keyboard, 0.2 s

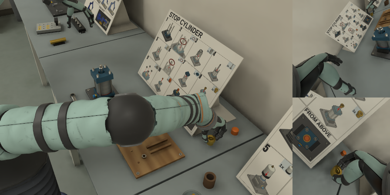R 205 651 588, 0 100 0, 88 0 47, 23, tips 13 19 104, 20 56 105, 5 54 105. L -268 474 1037, 0 100 0, -99 0 -14, 74, tips 12 4 105, 20 -82 105, 6 -83 105. Camera 687, 0 64 77, 100 0 0

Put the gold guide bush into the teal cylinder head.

R> a5 r27 w1 x15
